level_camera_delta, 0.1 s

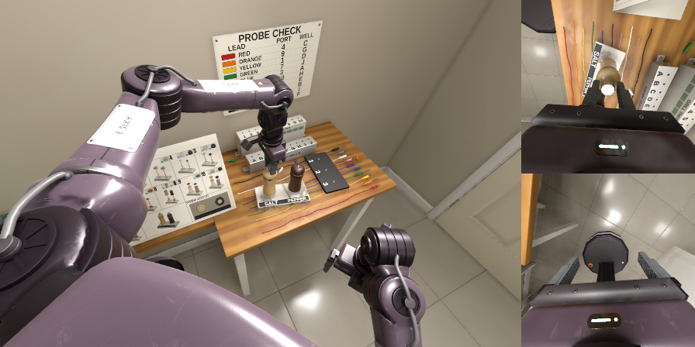R 221 589 154, 0 100 0, 84 0 -55, 110. L 34 576 522, 1 100 0, -41 0 91, 32. Base. Head 33 49. Camera 755, 0 76 65, 100 0 0

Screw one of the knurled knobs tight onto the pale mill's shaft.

R500500500500500500500 L500500500500500500482 B500500500
